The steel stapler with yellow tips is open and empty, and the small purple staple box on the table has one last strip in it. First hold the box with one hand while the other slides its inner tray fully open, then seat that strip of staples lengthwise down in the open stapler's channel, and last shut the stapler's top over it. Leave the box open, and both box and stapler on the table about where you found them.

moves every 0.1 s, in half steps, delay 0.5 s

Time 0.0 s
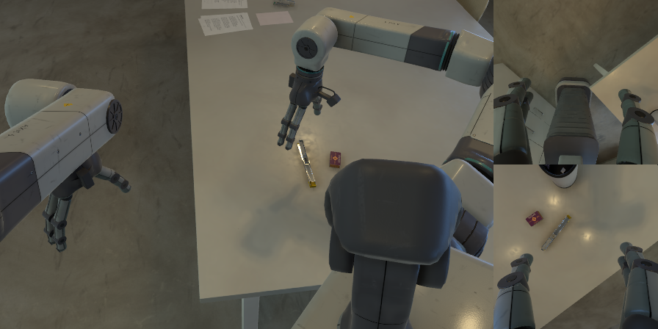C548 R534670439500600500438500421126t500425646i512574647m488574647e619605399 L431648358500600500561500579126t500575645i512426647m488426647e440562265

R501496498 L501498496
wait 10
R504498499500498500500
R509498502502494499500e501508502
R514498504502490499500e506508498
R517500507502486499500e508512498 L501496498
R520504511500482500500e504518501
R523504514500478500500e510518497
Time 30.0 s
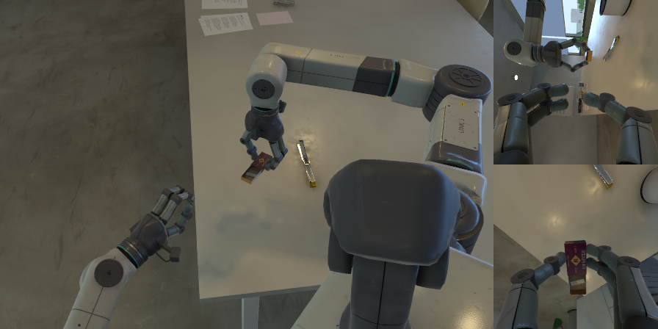C548 R512683424500600500586500448026t500478645i512522647m488522646e603625410 L468674384561499579501600500019t500519630i512483631m488483631e423676243

R589544559502484499500 L492496486
R589546559500484500500
R588546557500484500500
R586546556502484499500e514502490
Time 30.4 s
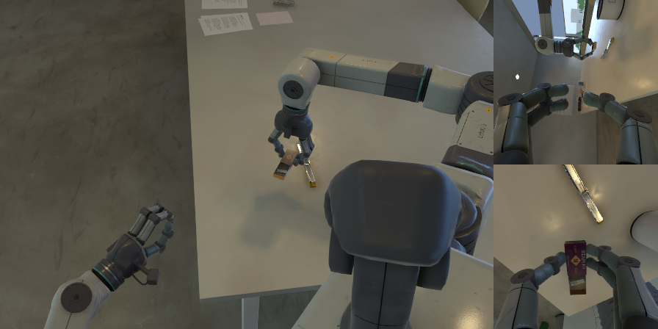C548 R531694437500600500591500459026t500478645i512522647m488522646e616624403 L460674373561499579501600500019t500519630i512483631m488483631e423677231

R575546548502486499500e505508496 L501498496
R563548542502488499500
R546546528500490500500
R530538516500494500500
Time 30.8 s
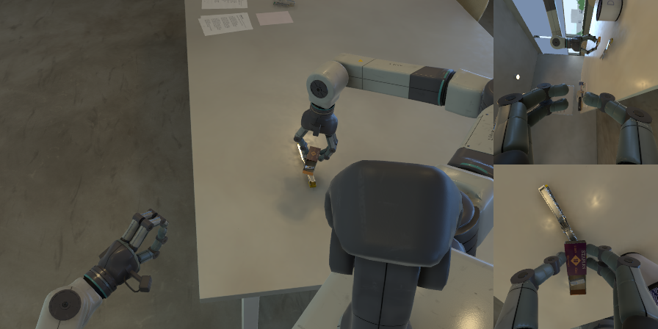C548 R549704450500600500595500470026t500478645i512522647m488522646e623621398 L458674370561499579501600500019t500519630i512483631m488483631e423677227

R517530507t500506498i500493498
R504518501
R501510498
hold
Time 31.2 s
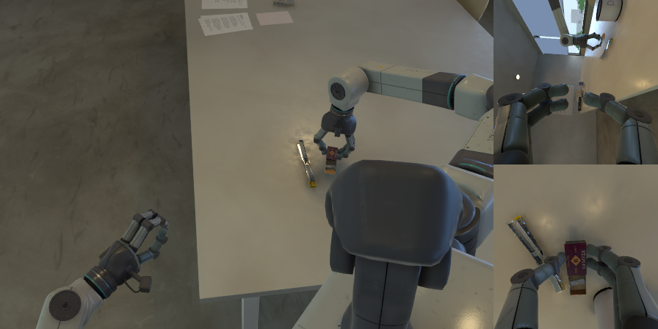C548 R564714460500600500598500479026t500478645i512522647m488522646e625622396 L458674370561499579501600500019t500519630i512483631m488483631e423677227

hold
R499498498
hold
hold
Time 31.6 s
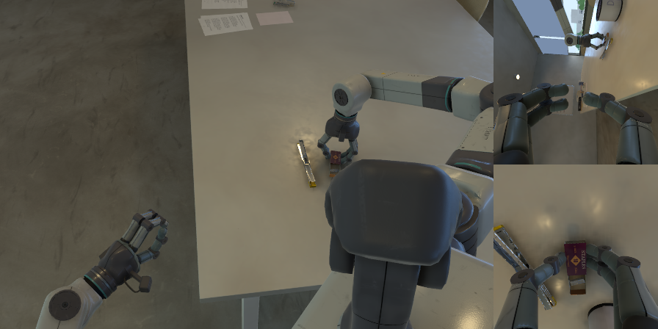C548 R567721462500600500598500481027t500478645i512522647m488522646e624623397 L458674370561499579501600500019t500519630i512483631m488483631e423677227

Rt500505499i500495499m500497500
Rt500502500i500498500m500499500
Rt500499500i500501500m500501500
Rt500499500i500501500
Rt500498500i500502500m500502500
Rt500497500i500503500m500503500
Rt500495500i500505500m500505500
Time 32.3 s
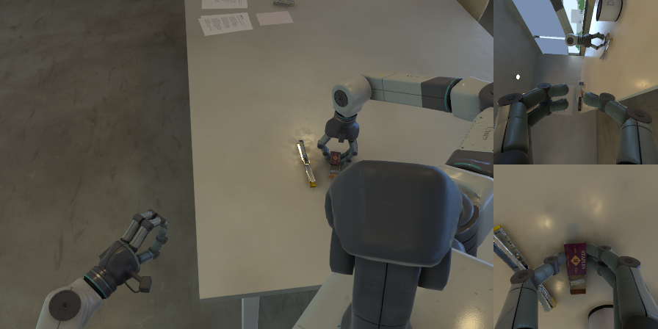C548 R567721462500600500598500481027t500478645i512522647m488522647e623623397 L458674370562499579501600500019t500519630i512483631m488483631e423677227

Rt500494500i500506500m500506500
Rt500494500m500506500
Ri500504500
Ri500503500m500503500
Ri500501500m500500501
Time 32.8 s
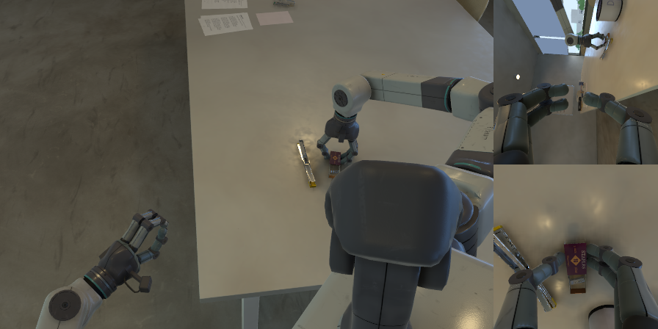C548 R567721462500600500598500481032t500475645i512524647m488524646e623623397 L458674370561499579501600500019t500519630i512483631m488483631e423677227

Rt500503500i500498500m500498500
R501492496t500507499i500494499m500495499
R499486496501498502500t500507498i500494499m500495499
R499478496500494500500t500499500i500501500m500499500
R500474494499488498500i500503501m500502501
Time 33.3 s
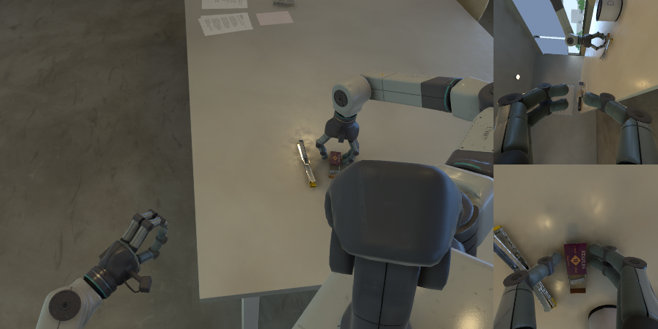C548 R567721462500600500598500481043t500469645i512529646m488530646e623623397 L458674370561499579501600500019t500519630i512483631m488483631e423677227

R500472492499476498500m500502501
R500474487497466497500
R499480482496452495500
R497486478494442494500
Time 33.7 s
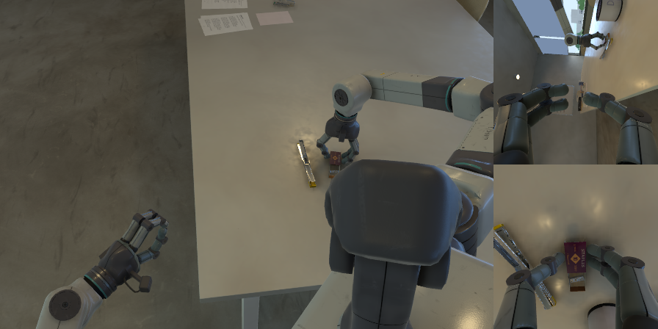C548 R567720462500600500598500482033t500475644i512524646m488526646e624623397 L458674370562499579501600500019t500519630i512483631m488483631e423677227

R496490474493434492500
R494492475493432492500
R496492474493430492500
R498492473493432492500
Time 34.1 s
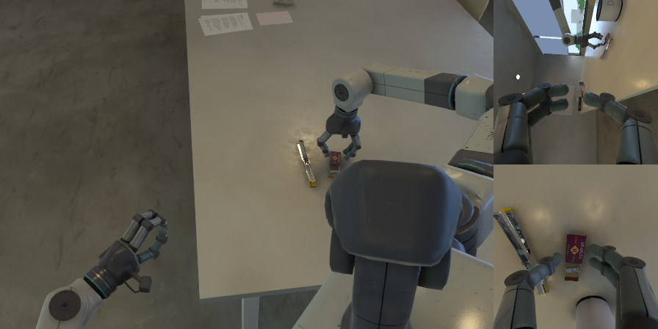C548 R567715460502600499600498501039t500471645i512528647m488528647e625622396 L458674370562499579501600500019t500519630i512483631m488483631e423677227

R499494475493434492500
R497492476494436494500e501510502
R497494478494442494500e500508500
R497492482496452495500
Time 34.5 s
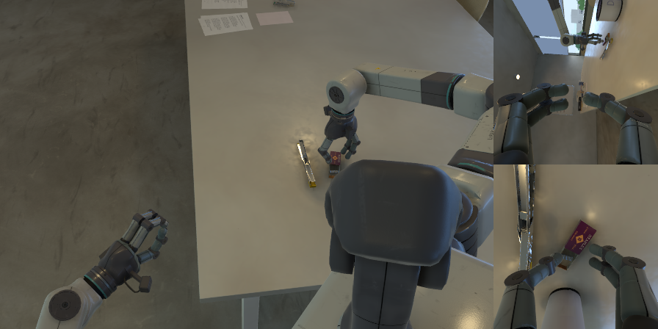C548 R566714455509600497588493547039t500471645i512528647m488528647e625621396 L458674370562499579501600500019t500519630i512483631m488483631e423677227

R500496485496466495500
R499496490499478496500
R500496494499490498500
R501496496500496500500
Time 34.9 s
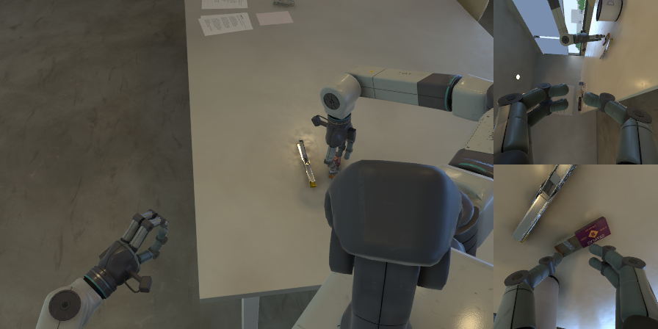C548 R566713450516599498556493583039t500471645i512528647m488528647e625622396 L458674370562499579501600500019t500519630i512483631m488483631e423677227

hold
hold
hold
R499498498500502500500t500504500i500495500m500495500
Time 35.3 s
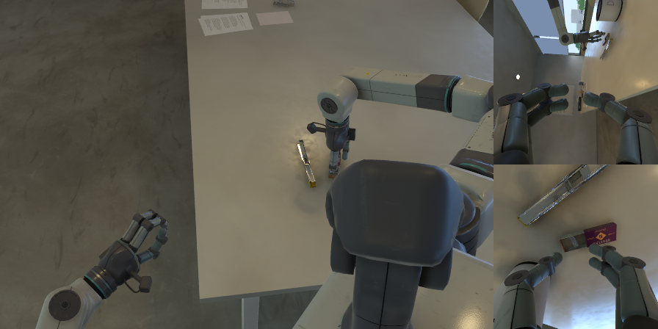C548 R565713448519598500536493593039t500471645i512528647m488528647e625621396 L458674370562499579501600500019t500519630i512483631m488483631e423677227

R499500498
R501504498500504500500t500504500i500495500m500495500
R501506498500506500500t500504500i500495500m500495500
R501506498500506500500t500504500i500495500m500495500
R501506498500506500500t500504501i500495500m500495500
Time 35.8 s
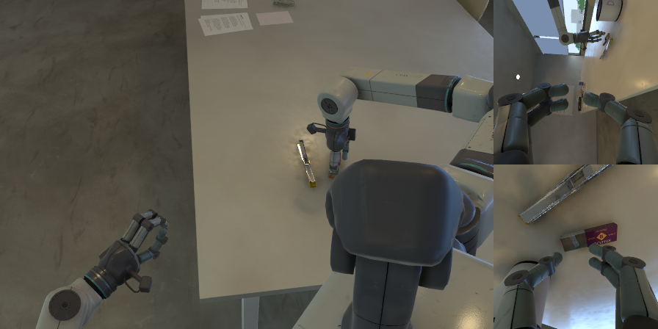C548 R565713448519598500535493593039t500471645i512527647m488528647e625621396 L458674370562499579501600500019t500519630i512483631m488483631e423677227

R501504498t500504501i500495500m500495500
R501504498502504499500t500504500i500495500m500495500
R501506498502506499500t500506500i500495500m500495500
R501506498500506500500t500506500i500495500m500495500
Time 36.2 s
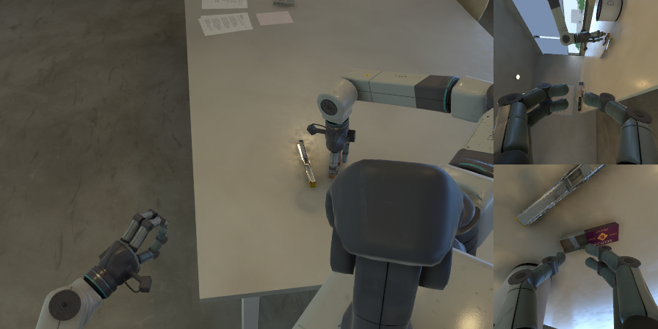C548 R566714448519598499538493592027t500477645i512521647m488521647e625622396 L458674370562499579501600500019t500519630i512483631m488483631e423677227

R499506498t500505500i500495500m500495500
R499508498501502502500t500502499i500498499m500498499
R501510498t500505498i500496499m500496499
R501510498t500502500i500499500m500499500
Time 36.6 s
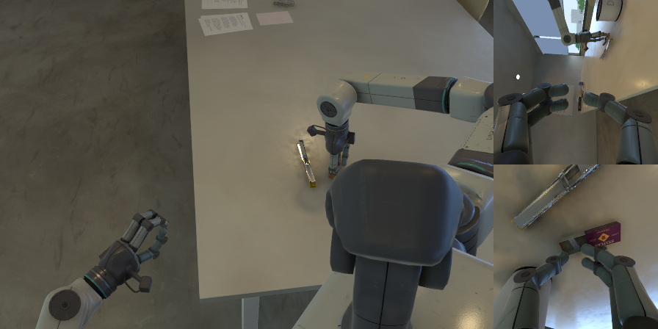C548 R566716448519598499542493591017t500482646i512515647m488515647e624622396 L458674370562499579501600500019t500519630i512483631m488483631e423677227

R501508498t500504499i500497499m500497499
R499504498t500505498i500496498m500496498
Rt500499501i500501501m500501501
Rm500502501
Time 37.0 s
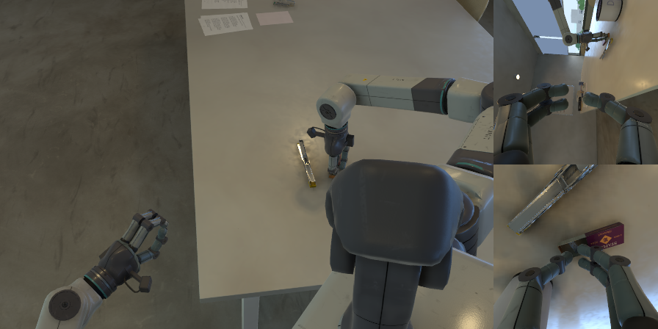C548 R566719448518598499544493590006t500487645i512511646m488511646e624622397 L458674370561499579501600500019t500519630i512483631m488483631e423677227

Rt500496502i500503502
R501498498i500503501m500502501
Rt500501501i500499501m500498501
Rt500504500i500497500m500496500
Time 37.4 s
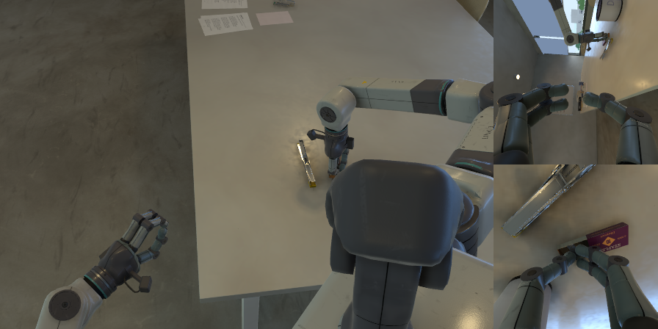C548 R566721448518598499544493590000t500492644i512507645m488508645e623622397 L458674370561499579501600500019t500519630i512483631m488483631e423677227

Rt500505500i500496500m500494499
Rt500504498i500497499m500496498
Rt500505497i500496498m500496498
hold
Rt500504499i500496499m500496499 L499496498
hold
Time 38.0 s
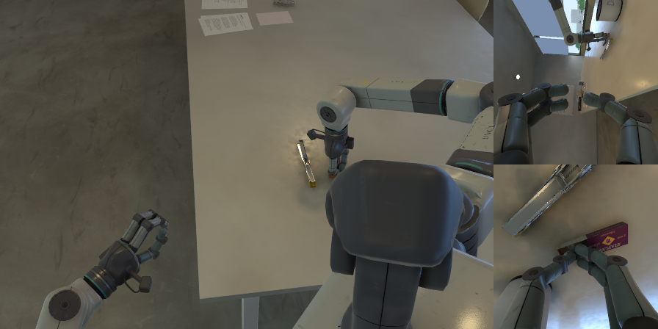C548 R566720448518598499544493590000t500492646i512507647m488508647e623622397 L458674370561499579501600500019t500519630i512483631m488483631e423677227

hold
R501498498
R501494498
R501490498
R499484498
R499476498t500504498i500495498m500498499
R499470496t500502499i500497499m500500499
R501466496
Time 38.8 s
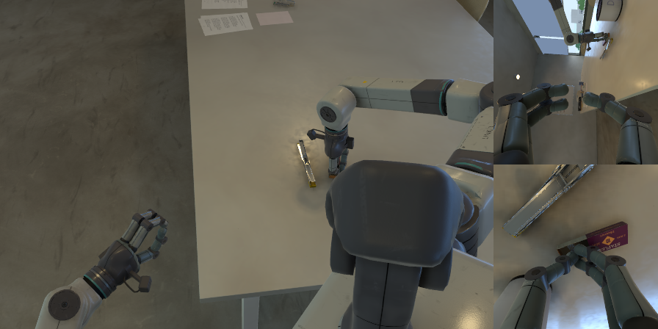C548 R566720448518598499544493590000t500495645i512506646m488504646e623622397 L458674370561499579501600500019t500519630i512483631m488483631e423677227

R501466498
R501470498m500499500
R499478498
hold
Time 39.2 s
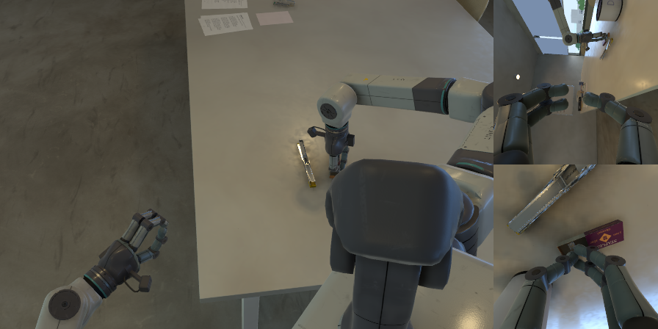C548 R566717448518598499544493590000t500495645i512506646m488502645e624622397 L458674370562499579501600500019t500519630i512483631m488483631e423677227

hold
hold
R498496501500506500500
R493496504501514502500
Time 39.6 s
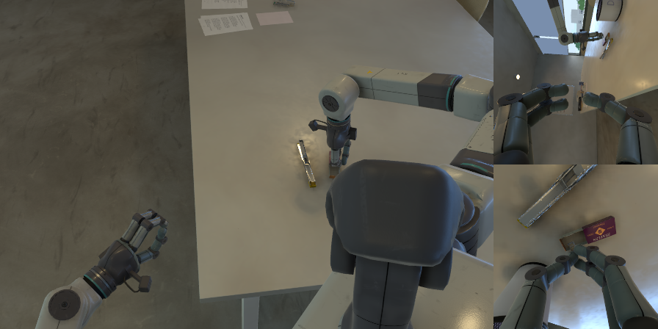C548 R566711448518598499544493590000t500495645i512506647m488504645e626621395 L458674370562499579501600500019t500519630i512483631m488483631e423677227

R488494510501524504500
R483494513502532508500
R478494517501542510500
R473494523502550512500
R470494526502556512500
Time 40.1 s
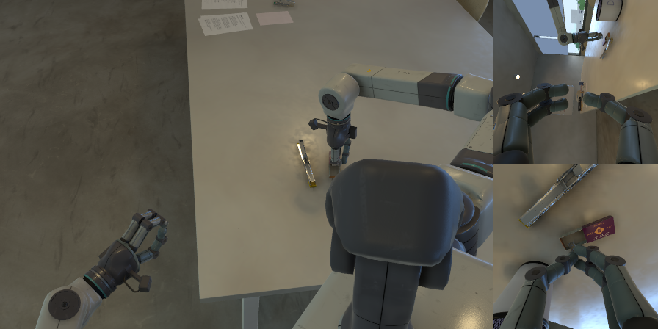C548 R566711448518598498545493589000t500495645i512506647m488503645e626621395 L458674370561499579501600500019t500519630i512483631m488483631e423677227

R468494526504560513500
R470494526504560513500
R470494526502558514500t500503498i500496498m500498499
R468494526502560514500t500502499i500497499m500499500
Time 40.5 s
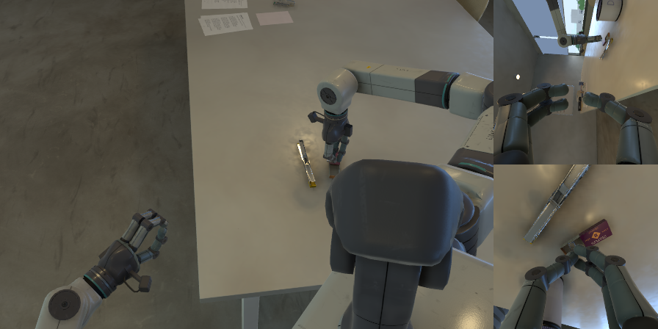C548 R562710451513599495564495576000t500495645i512506646m488503645e624622397 L458674370561499579501600500019t500519630i512483631m488483631e423677227

R468494526502560514500
R470494524502558514500
R471494521502556512500
R477494520503548510500
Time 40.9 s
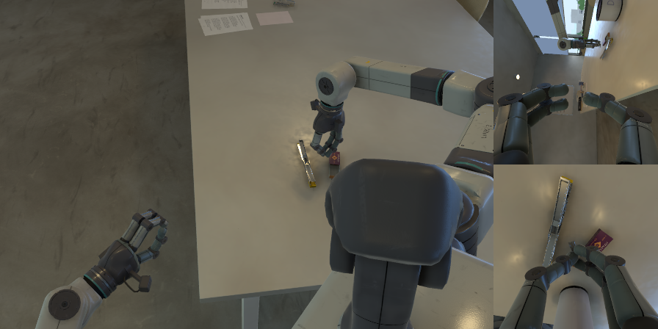C548 R556710457501600494590501544000t500495645i512505646m488503645e621623399 L458674370561499579501600500019t500519630i512483631m488483631e423677227

R479494515502538508500
R486494510502526506500
R491494505502518506500
hold
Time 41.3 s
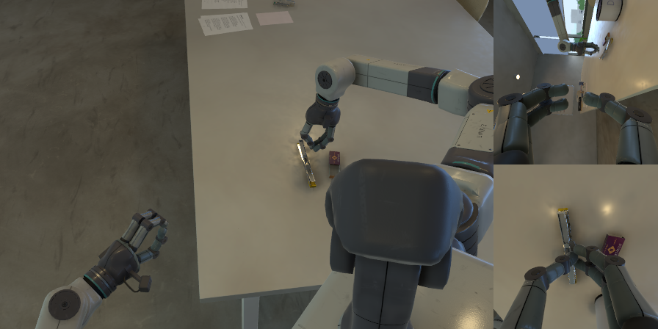C548 R549709463490599497599511503000t500495645i512505646m488503646e619624401 L458674370561499579501600500019t500519630i512483631m488483631e423677227

hold
hold
hold
hold
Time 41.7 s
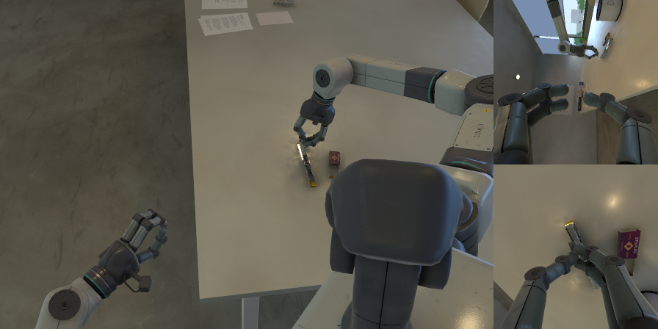C548 R544709467484599501595516475000t500495645i512505646m488503646e617624402 L458674370561499579501600500019t500519630i512483631m488483631e423677227

R502500499
R502504499502496499500
R502508499503490497500
R502512501503486497500
R502514501504484499500
R502516501504484499500
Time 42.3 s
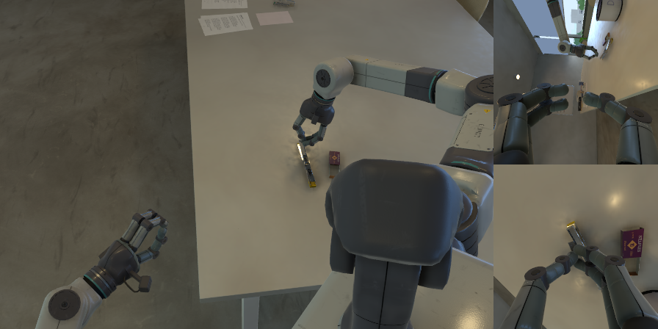C548 R543709468482598503594518471000t500495645i512505646m488503646e618624402 L458674370561499579501600500019t500519630i512483631m488483631e423677227

R502512499504486499500
R500506500504492499500
R499500498502496501500
hold
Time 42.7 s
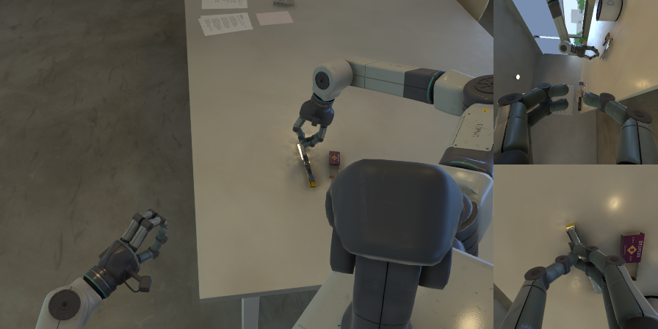C548 R544711468483599503596517477000t500495645i512505646m488503646e617625402 L458674370561499579501600500019t500519630i512483631m488483631e423677227

R501496498500500500500
hold
hold
R499498498
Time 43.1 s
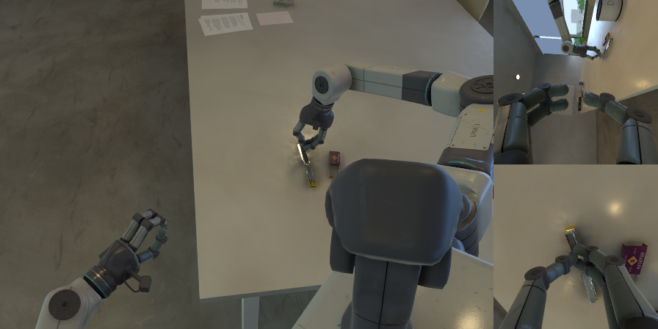C548 R544714469484599504598517486000t500495645i512505646m488503646e616625403 L458674370562499579501600500019t500519630i512483631m488483631e423677227

R497500497
R499502496
R499500498
R502500499
hold
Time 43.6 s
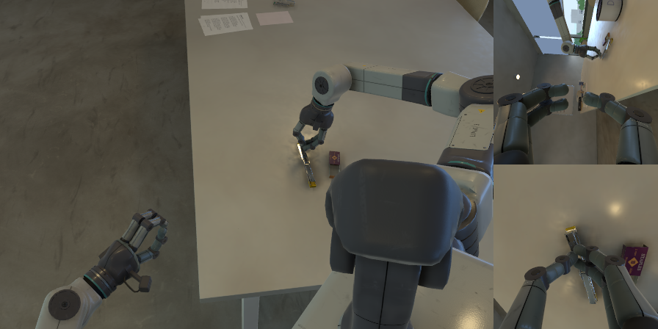C548 R544715469483599504598517487000t500495645i512505646m488503646e616625403 L458674370562499579501600500019t500519630i512483631m488483631e423677227

hold
R503496497
R503496497501500498500
R501496498501500496500
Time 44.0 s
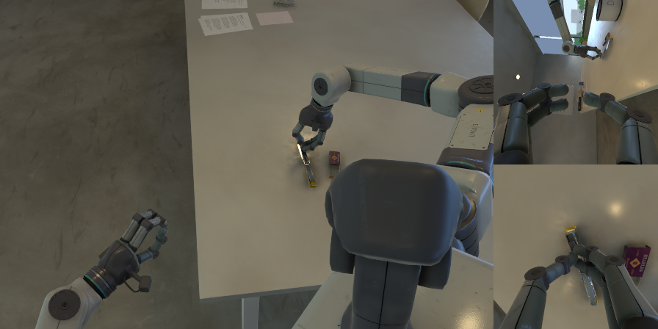C548 R544716469483599504598517487000t500495645i512505646m488503646e616625403 L458674370561499579501600500019t500519630i512483631m488483631e423677227

R497496497501502489500
R497496497502502485500
R495496497502502480500
R493498498503502476500
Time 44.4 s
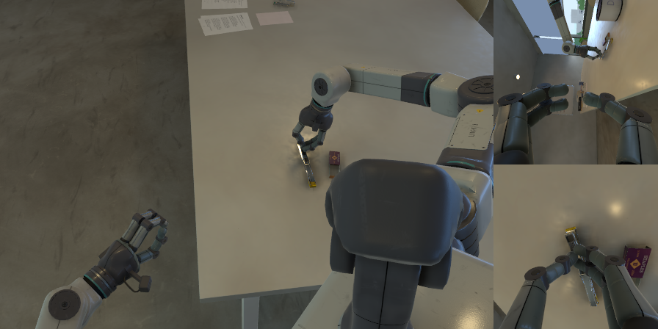C548 R544716469483599504598517487000t500495645i512505646m488503646e616625403 L458674370562499579501600500019t500519630i512483631m488483631e423677227

R493498498505504475500
R495498497504504478500
R497498497502502485500
R499498498
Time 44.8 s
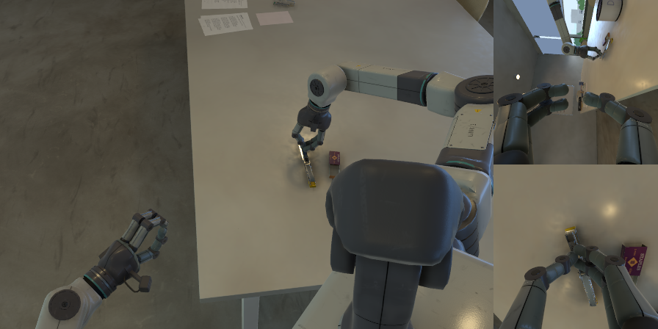C548 R544716469490599505598510486000t500495645i512505646m488503646e614626404 L458674370561499579501600500019t500519630i512483631m488483631e423677227

hold
hold
hold
Rt500500499i500499499m500501500
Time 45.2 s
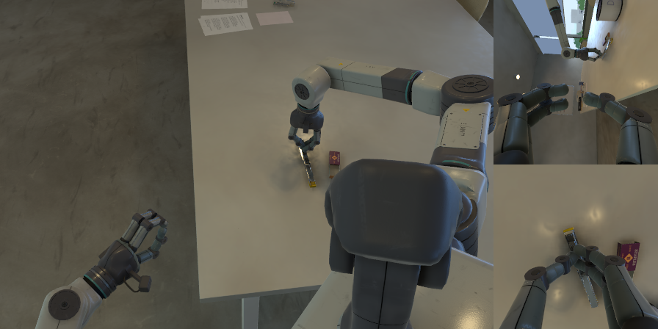C548 R543716469506600507599495484000t500495645i512505646m488503646e609628407 L458674370562499579501600500019t500519630i512483631m488483631e423677227

Rt500492501i500507500m500509501
Rt500484501i500516500m500513500
R499498498t500483502i500518501m500519501
Rt500483501
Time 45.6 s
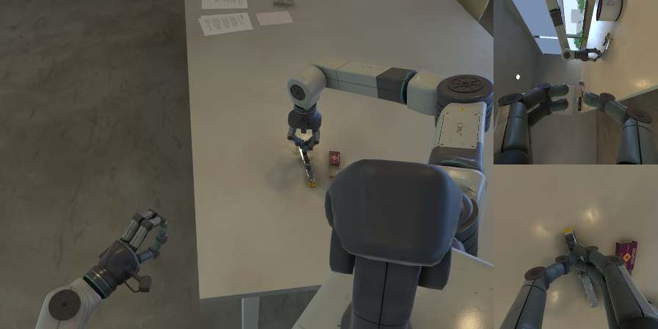C548 R543716469509599507598492484000t500495645i512505647m488503646e607629408 L458674370562499579501600500019t500519630i512483631m488483631e423677227

Rt500492500
Rt500497500
hold
hold
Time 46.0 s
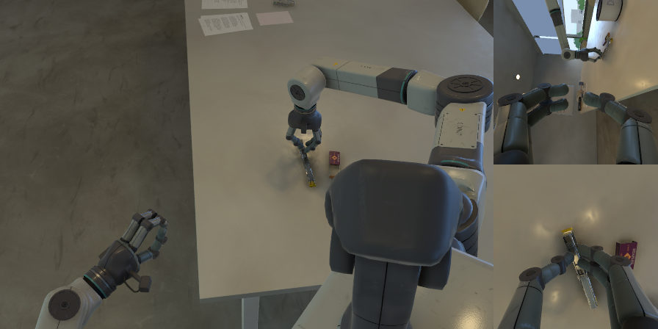C548 R543716469510599507598492484011t500485645i512514646m488512646e607629408 L458674370561499579501600500019t500519630i512483631m488483631e423677227

hold
R501494498
R501490498
R501484496
R500480494502498501500
R500478487504494501500
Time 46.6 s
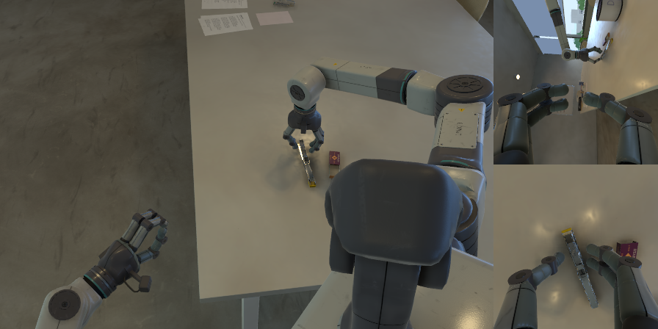C548 R543717469510599507598492484032t500475646i512524647m488524647e607629408 L458674370562499579501600500019t500519630i512483631m488483631e423677227

R504476478507490502500
R506476465510482505500
R508480452514476506500
R508486445517472507500
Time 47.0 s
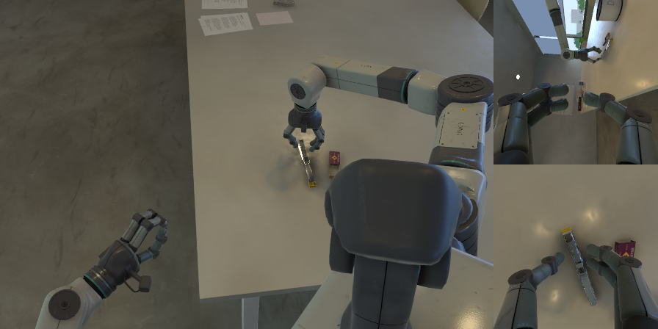C548 R543715469509599508598492484032t500475646i512524647m488524647e608628408 L458674370562499579501600500019t500519630i512483631m488483631e423677227

R507488448515474508500
R504490459512478505500
R503492470509484503500
R501496481505490503500
